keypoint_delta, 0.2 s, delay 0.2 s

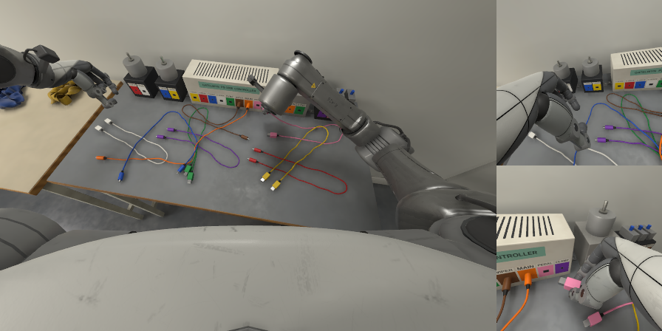R 81 469 496, -30 91 30, 72 1 69, 6, tips 16 34 134, 17 62 135, 7 49 68, -11 46 60. L -396 343 410, 33 94 9, 26 0 -96, 13, tips 16 -30 122, 18 -72 123, 7 -47 80, -11 -43 71. Base. Head 0 62. Camera 1390, 0 88 47, 100 0 0

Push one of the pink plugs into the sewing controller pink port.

R452500493547502537549501512t502523493i504478490m500500500r500500500 L500500500501500495498500504t500500499i500500500m500500500r500500500
